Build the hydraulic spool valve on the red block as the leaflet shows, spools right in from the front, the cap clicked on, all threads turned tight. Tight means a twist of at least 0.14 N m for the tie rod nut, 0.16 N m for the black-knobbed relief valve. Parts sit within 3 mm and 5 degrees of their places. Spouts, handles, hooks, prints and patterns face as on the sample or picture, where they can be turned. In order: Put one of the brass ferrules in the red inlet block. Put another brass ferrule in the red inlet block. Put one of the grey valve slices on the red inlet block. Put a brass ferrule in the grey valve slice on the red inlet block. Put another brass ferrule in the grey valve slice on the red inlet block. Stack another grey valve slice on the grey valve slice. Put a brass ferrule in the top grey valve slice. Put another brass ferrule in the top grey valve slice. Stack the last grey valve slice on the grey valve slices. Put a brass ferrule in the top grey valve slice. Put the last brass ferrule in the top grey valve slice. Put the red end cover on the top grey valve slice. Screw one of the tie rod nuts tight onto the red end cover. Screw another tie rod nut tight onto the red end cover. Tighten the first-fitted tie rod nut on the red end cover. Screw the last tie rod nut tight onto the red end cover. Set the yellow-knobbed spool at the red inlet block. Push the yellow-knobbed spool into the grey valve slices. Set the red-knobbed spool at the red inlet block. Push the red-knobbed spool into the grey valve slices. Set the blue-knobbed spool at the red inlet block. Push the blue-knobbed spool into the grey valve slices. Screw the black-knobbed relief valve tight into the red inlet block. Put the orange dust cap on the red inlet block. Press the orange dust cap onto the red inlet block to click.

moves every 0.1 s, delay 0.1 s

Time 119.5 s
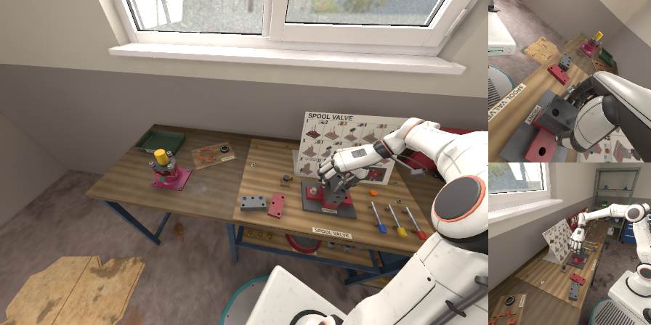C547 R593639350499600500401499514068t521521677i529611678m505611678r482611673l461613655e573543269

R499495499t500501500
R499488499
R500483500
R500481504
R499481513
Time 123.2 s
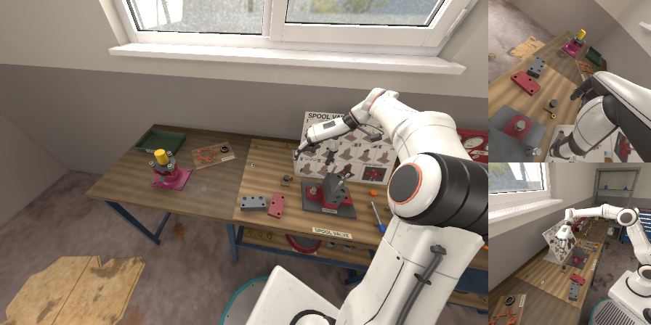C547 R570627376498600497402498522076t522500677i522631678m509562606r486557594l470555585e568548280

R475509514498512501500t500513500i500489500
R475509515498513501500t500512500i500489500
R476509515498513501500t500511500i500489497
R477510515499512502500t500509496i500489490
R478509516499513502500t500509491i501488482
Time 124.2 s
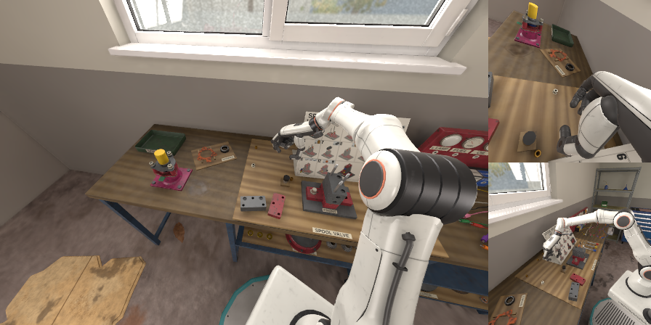C547 R545639394489599488422499563027t523530659i524595657m509562606r486557594l470555585e560551286

R482509520500513503500i500497500
R483510521500513503500t501507499
R484510522500513502500t500498499i501496499
R484510523500513502500t501504497i502489496m500500497r500501497l500501497
R485509523500513503500t500501500i500499500m501500500r500501500l501500500
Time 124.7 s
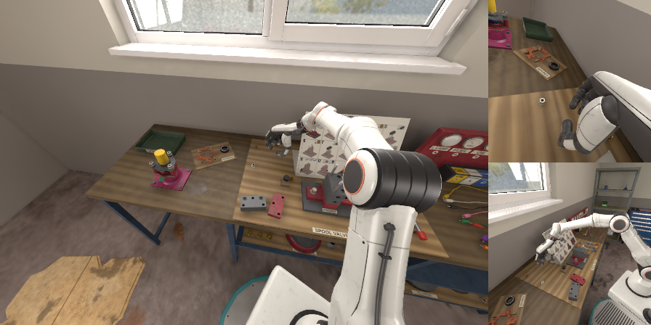C547 R535645406482598488439499580015t524540654i525590656m509562605r486557594l470555585e557555291

R486510523500513503500t500505499i500497499m500500499r500500499l501500500
R488509524500512503500t500500501i499505502m500500502r500500502l500500502
R489509524500512503500t500500501l500500501
R489509525500513503500
R490509525500513503500
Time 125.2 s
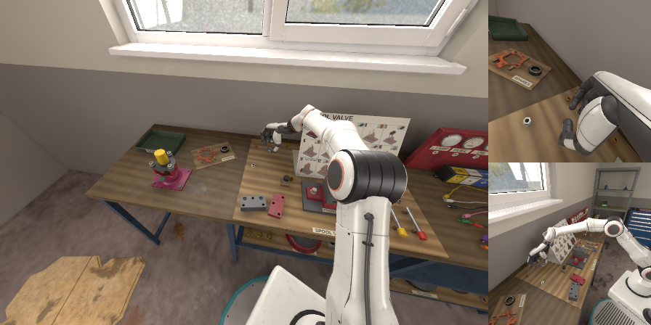C547 R528650420474596490459499591012t524543654i525590656m509562605r486557594l470556585e554561298

R491509525501513503500
R491510526501513503500
R491509526501513503500
R492510525501513503500
R492511522501512502500
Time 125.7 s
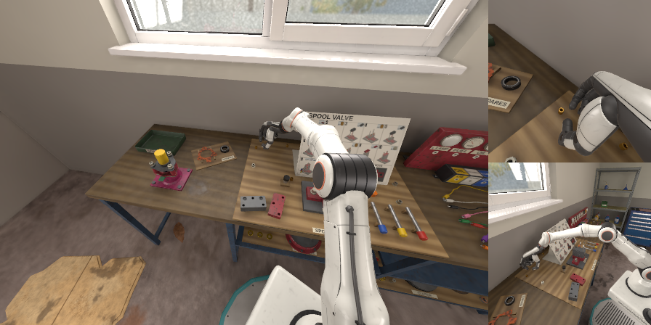C547 R522656434466594495482499598012t524543655i525590656m509562605r486557594l470555585e552570305

R495512514501508501500
R498512506
R500508501501501500500
hold
hold
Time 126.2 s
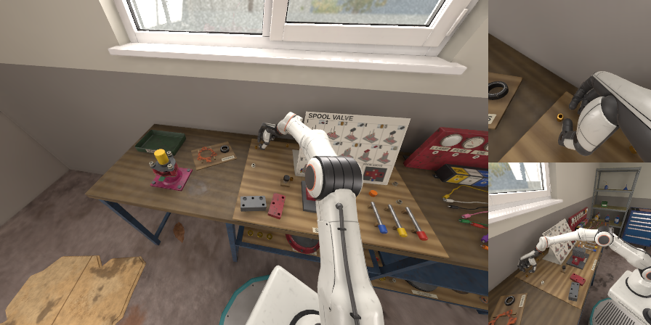C547 R520662440465593498491499600012t524543655i525590656m509562605r486557594l470555585e550576308

hold
hold
R494502498
R489505498
R487509497500500501500
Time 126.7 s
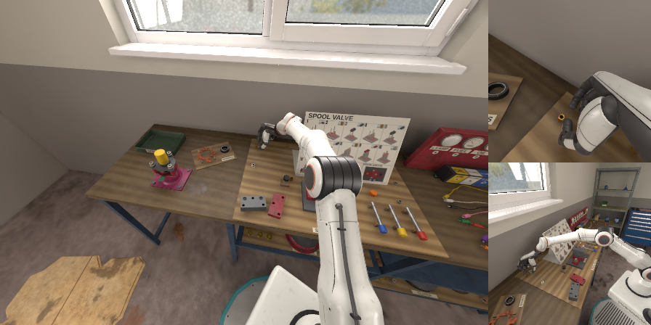C547 R519662440465594498491498600012t524543655i525590656m509562605r486557594l470555585e549575308

R490509498
R495510498
R499509498
hold
R501501499
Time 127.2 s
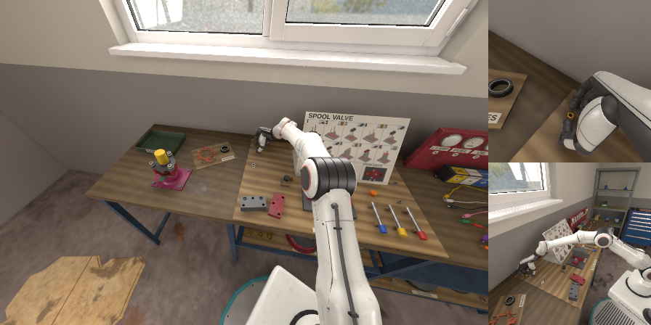C547 R515668439464593498491498600012t524543655i525590656m509562605r486557594l470555585e548577309

R500499499
Rt500504500i500497500
Rt500506500i500495500
hold
Rt500503500i501495500
Rt500502500i501495500
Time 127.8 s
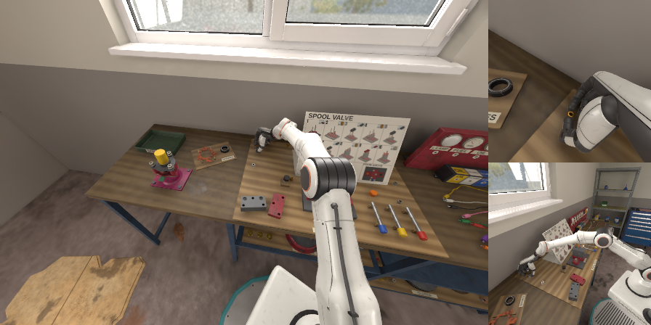C547 R515668439464593498491498600005t524548655i525586657m509562605r486557594l470555585e548577310

Rt500502500i501495500
Rt500498500i500499500
Rt501503497i501496497m500500498r500500498l500500498
Rt501509495i501491495m500499495r500500496l501500496
Rt502513494i502489494r500500496
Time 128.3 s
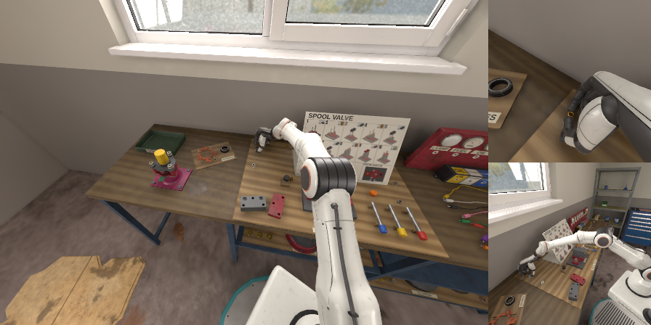C547 R515668439464593498491498600002t525549654i526582656m509562604r486557593l470556584e548577309

Rm500500495r500500496l501501496
Rt502513495i502489495m500500495r500500496l501501496
Rr500500496
Rm500500496r500501496l500501497
Ri502488494m500500496r500501496l500501497
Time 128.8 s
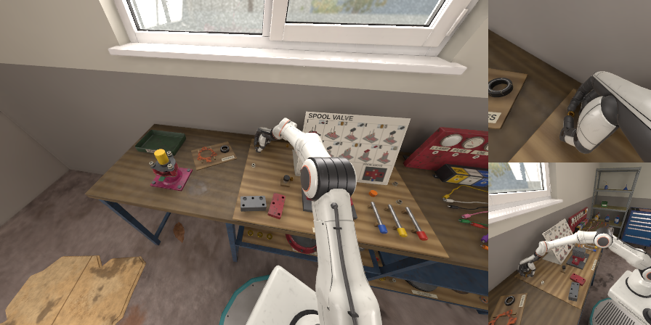C547 R515668439464593498491498600000t525550654i526581656m509561596r486557586l470557578e548577309

hold
Rm500501496r499501496l500501497
hold
R500498499
Rm500502498r500502498l500501499
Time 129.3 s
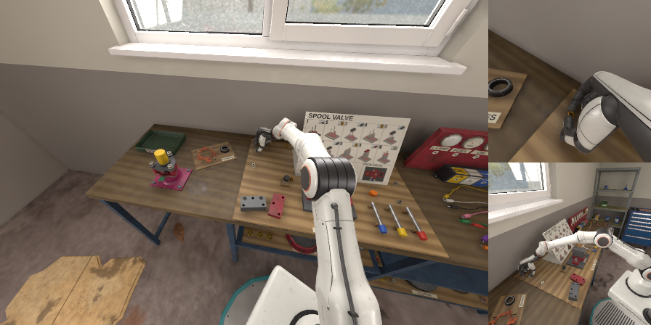C547 R515668439464593498491498600001t525550654i526581656m509562590r486558581l469558573e548577310

hold
hold
R501490498
R502482496
R507477487500499500500
R512478476500498500500
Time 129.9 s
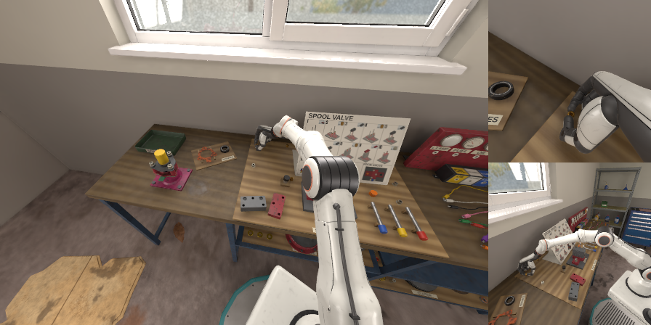C547 R516664438464593499491498600001t525550654i526581656m509564589r486560580l469559573e548575308

R518475467500496500500
R521473460500495500500
R523472456499495500500
R523473456498495500500
R523473457498495500500
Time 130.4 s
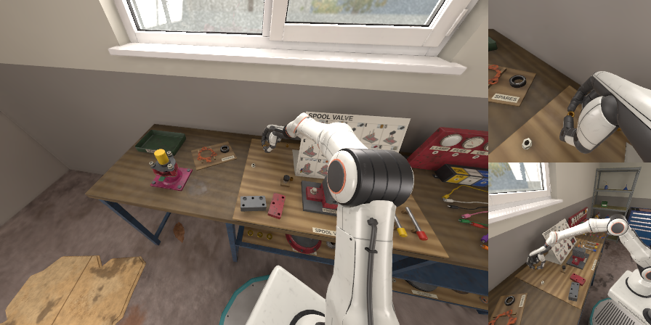C547 R526651419464593497485497599001t525550654i526581656m509564589r486560580l469559572e552557295

R523473456498495500500
R524473456499495500500
R525475458499495500500
R529478463498494500500
R533483468497494500500
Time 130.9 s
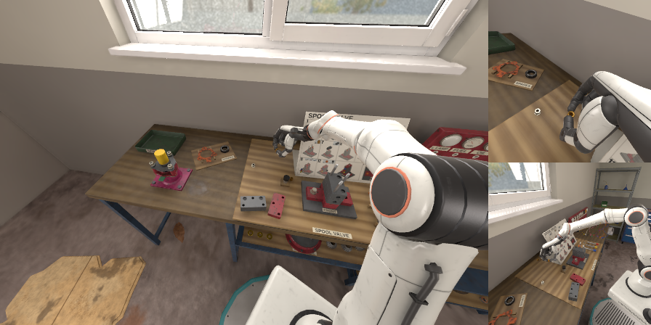C547 R539637397465593495478497597001t525550654i526581656m509564589r486560580l469559572e556543276

R539489473498495500500
R544494478498495501500
R549499484498495501500
R553503488499495500500
R555504490499495500500
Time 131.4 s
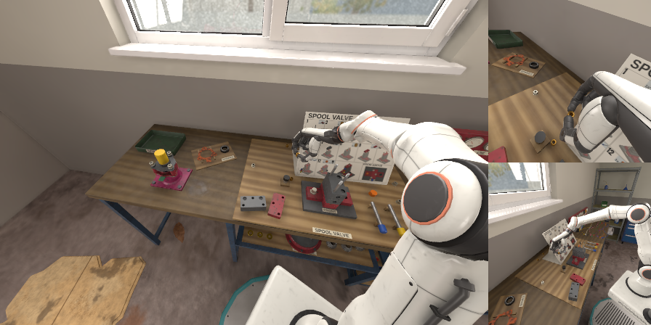C547 R562634386465593491469498595001t525550654i526581656m509564589r486560580l469559572e562541271

R554504490499495500500
R554505490499495500500
R553505489499495500500
R550502486499496500500
R544499480499496499500
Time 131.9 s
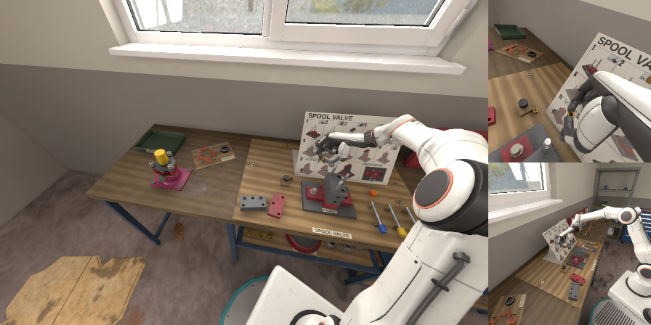C547 R590636381466593487461498592001t525550654i526581656m509564589r486560580l469559572e575548276

R534493469500496499500
R523488462500496500500
R510488463499496500500
R500493469
R491500479499498500500
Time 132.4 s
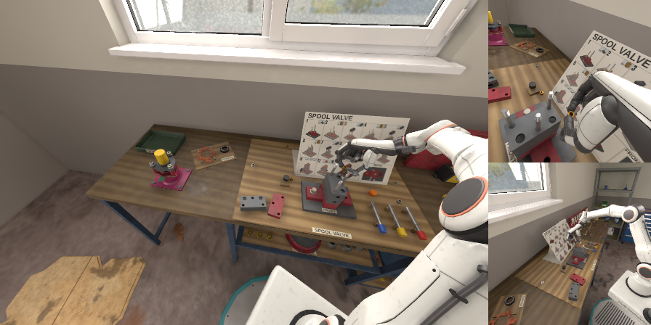C547 R604633364467593486455498589001t525550654i526581656m509564589r486560580l469559572e580547271

R487503488
R490502495
hold
hold
hold
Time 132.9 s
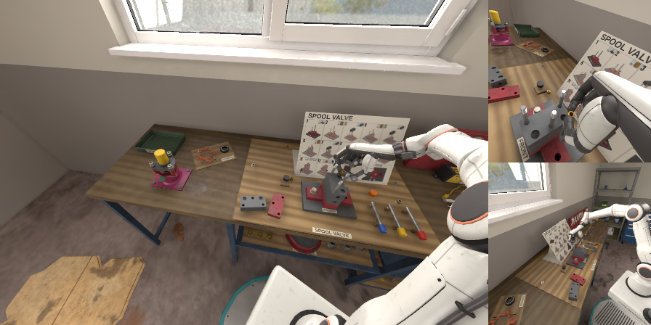C547 R600634360467593485454498589001t525550654i526581656m509564589r486560580l469559572e578544267

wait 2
R496502497
R493504496
R493505496
R494505496
R496504497
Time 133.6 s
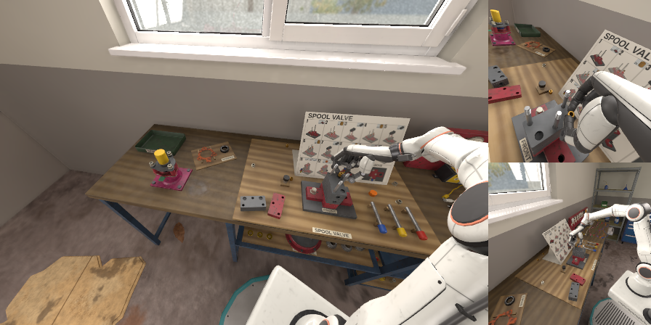C547 R598635359467593485454498589001t525550654i526581656m509564589r486560580l469559572e577544266

R499502499
R500501499
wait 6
R499500499
hold
hold
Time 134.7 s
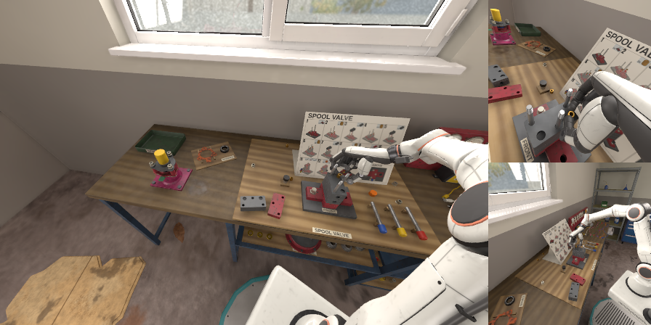C547 R597637358467593485454498589001t525550654i526581656m509564589r486560580l469559572e576543266

R500500499
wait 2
R500501499
R500502499
R500504499
R500505499
R499505498
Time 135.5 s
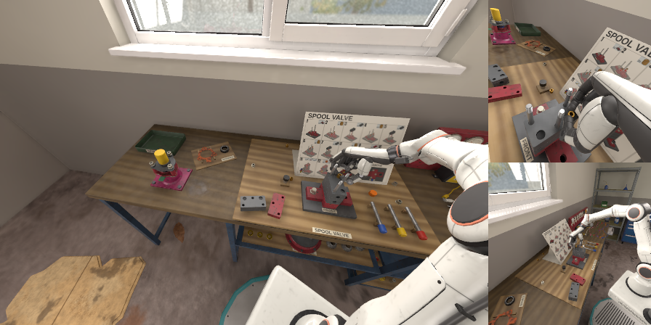C547 R597637359467593485454498589002t525550654i526581656m509564589r486560580l469559572e576544267

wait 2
R498503498t501519491i503483491m500500501r499501500
R498502498t501516492i503485492
R498501498t500506498i501495498m500499500r500501500
R499500498t500499500i500501500m500500499r501500500
R499499498
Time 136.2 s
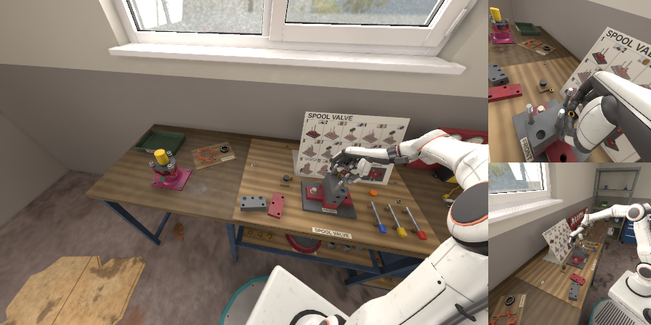C547 R597637358468593485454499589001t525550654i526581656m509564590r486561580l469559573e576543266

R499497498t501497500i500502500
R500493499
R501489500t499504499i500497499m500498516r499497514l501496512
R502490500t500514496i502488495m500498513r499497510l501497509
R501494500t502522491i504481490m500499506r499499504l501499504
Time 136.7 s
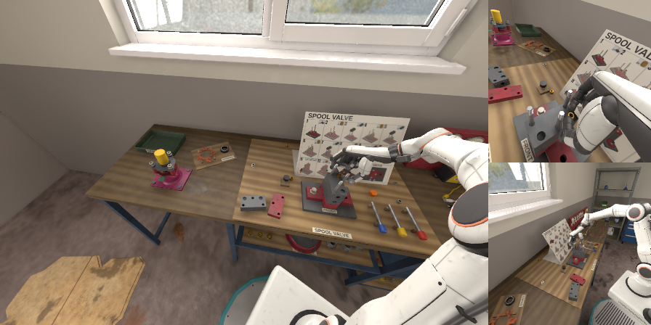C547 R597635358467593485454498589004t525548654i526583656m509563592r487559583l469558575e576543266

Rt500501500i500500501m499500505r500500503l500500503
R500500499t500498502i498502503m500500502r500500502l501499502
R500502498i496502502m500500501r500500501l501500501
R500504499t500502500i499497499m500501497r500500498l501501498
R499505499t500503500i500496499m500500497r500501497l500501497
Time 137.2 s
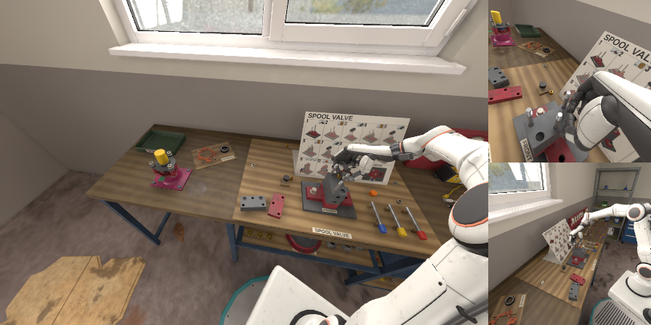C547 R598634359467593485454498589000t525556653i527577655m509562603r486557591l470556583e576543266

R498507498t499503500m500500497
R497508498t500504500i501496499r500501498l500500498
R497508498t500505499i501495498m500500498
Rr500500498
Rt500505499i500495498
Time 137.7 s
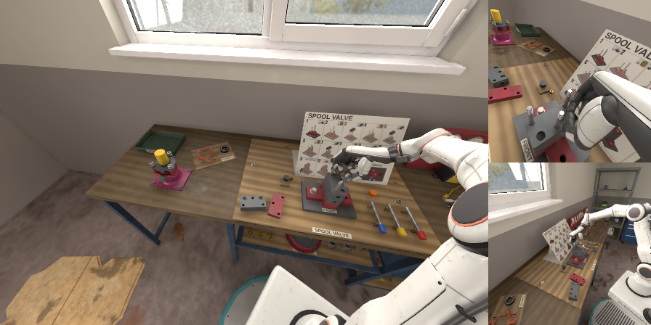C547 R597636359467593485454498589000t525558652i527574655m509562599r486558588l470557579e576543266

Rt500506498m500500499l500500499
Ri501494497
R499505498t500507498i501493497m500501499r500501499
R499499499m500501499l501501499
R501492500m500500499
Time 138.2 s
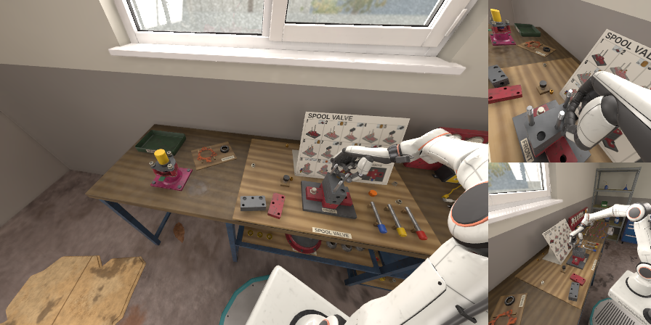C547 R597636359467593485454498589000t525558651i527574654m509562597r486558586l469557578e576543266

R508486503t500502499i500498498m500500501r500499501l501500501
R515483506t500492502i499508500m500498505r500498504l501498504
R515487507t500485504i498515501m499500508r500497505l500498506
R512490506t500485504i498514502m499500507r500498505l500499505
R507494503t500491500m500500503r500500503
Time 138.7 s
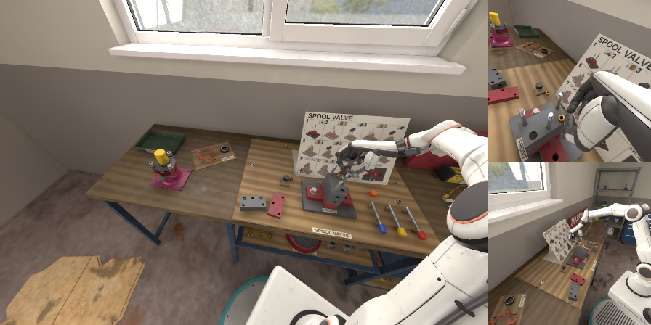C547 R602630361467593485454498589000t525551654i526582655m509561601r486557590l470555582e578545268

Rm500500502r500501502
Rm500500501r500501502
hold
R499498499
R498492499500501500500
R495484501500503500500
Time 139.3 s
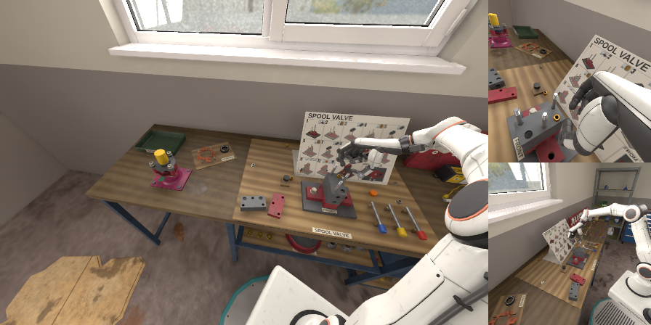C547 R604629362467593485454498589012t525542654i525590657m509562606r486557594l470555584e579546269

R487476505500507499500
R477473509500512499500
R469474513501516499500
R466481514502518498500
R463495516502519498500
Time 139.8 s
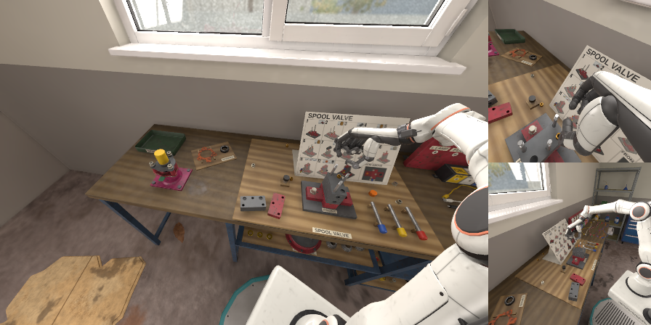C547 R595617366466593490469499595012t525542654i525590657m509562606r486557594l470555584e570540262

R459507518502519499500
R458514519503518499500
R458516519503518498500
R458516518503519498500
R459516518503518498500
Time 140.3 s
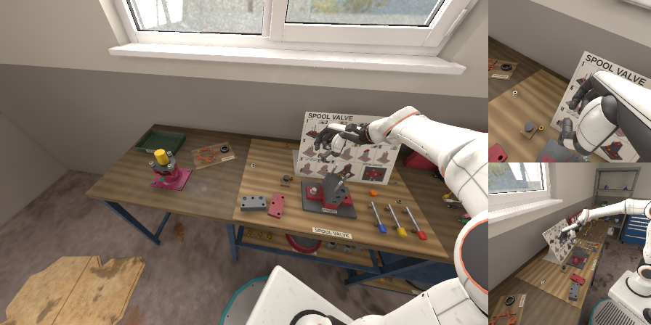C547 R574621377467594503503498600012t525542654i525590657m509562606r486557594l470555584e557534252

R464514515503516498500
R470512513503513498500
R474509512502512498500
R478509511502510499500
R482508511502509499500
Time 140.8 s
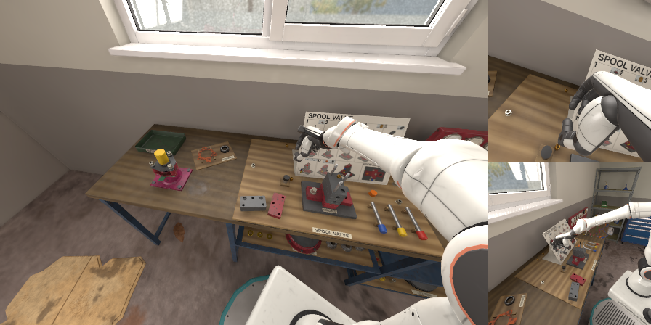C547 R556628386472595515531494595012t525542654i525590657m509562606r486557594l470555584e551533249

R485507510501508499500
R484506511501508500500
R485508512501509500500
R487508514501509500500
R488508516501509499500
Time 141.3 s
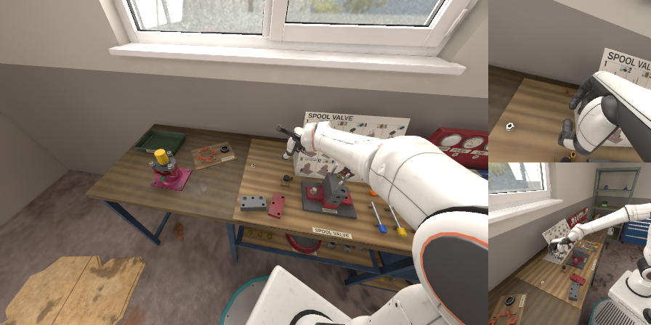C547 R547633393476595520546493589012t525542654i525590657m509562606r486557594l470555584e548534254

R489508517500510499500
R490511524500512499500
R491514534501515499500
R491517542500518499500
R493517545500519499500
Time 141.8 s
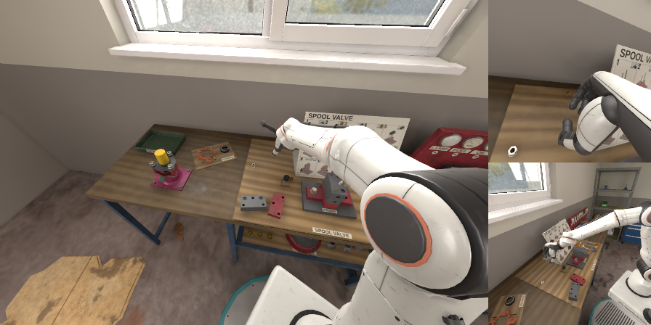C547 R541639406482595524563492577012t525542654i525590657m509562606r486557594l470555584e544539268

R496518546500519500500
R500518545500519500500
R507517540500519500500
R515516533500518500500
R527515524500518501500
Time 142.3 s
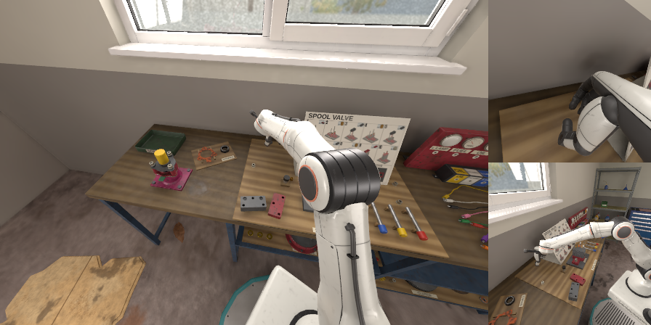C547 R540649430491596527586494551012t525542654i525590657m509562606r486557594l470555584e537559295

R538513516500518502500
R543512511500517503500
R540511507500515502500
R529512504500510501500
R514513502500505501500
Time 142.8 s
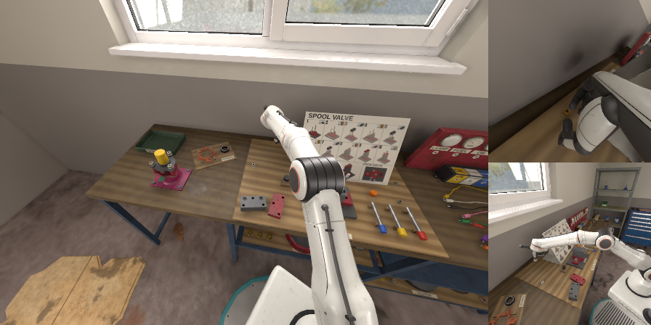C547 R559657440496596527598498521012t525542654i525590657m509562606r486557594l470555584e540577309

R505510500
hold
R500499498
hold
hold
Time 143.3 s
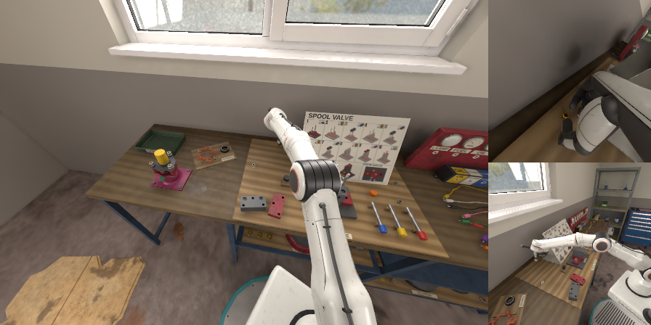C547 R563662441496596527599499517012t525542654i525590657m509562606r486557594l470555584e542581311

hold
hold
hold
R501498499
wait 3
R502503501
R504507503501500499500
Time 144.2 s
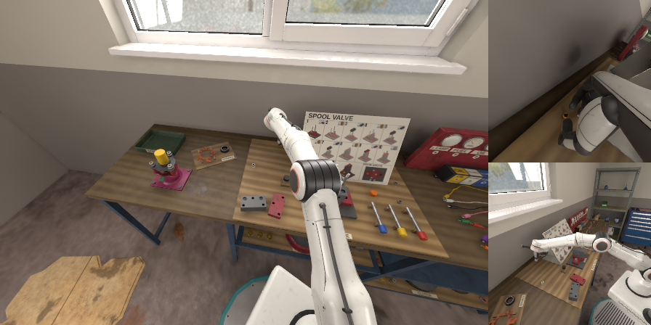C547 R563662441496596527599499517012t525542654i525590657m509562606r486557594l470555584e542581311

R505510503
R504510502
R502509501
R500509499
R500505499
